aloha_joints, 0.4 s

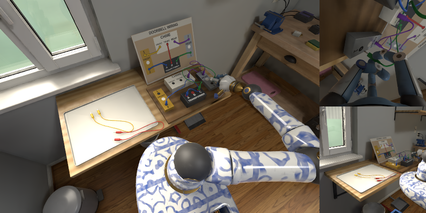R joints -60 -84 -101 111 -59 21 -31, 448 -387 927, 87 3 -50, 50 -1 87, 17, tips 0 28 101, 10 2 137, -11 2 137. Torso joints 529. Base. Camera 5 126 1540, 51 -19 -84, -35 -94 0
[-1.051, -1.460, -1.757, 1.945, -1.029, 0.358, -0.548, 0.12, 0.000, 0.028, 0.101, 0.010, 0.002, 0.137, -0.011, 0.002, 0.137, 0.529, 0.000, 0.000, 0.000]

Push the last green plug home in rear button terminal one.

[-1.069, -1.454, -1.790, 1.926, -0.979, 0.332, -0.603, 0.02, 0.000, 0.028, 0.101, -0.002, 0.001, 0.130, 0.001, 0.000, 0.131, 0.527, 0.000, 0.000, 0.000]
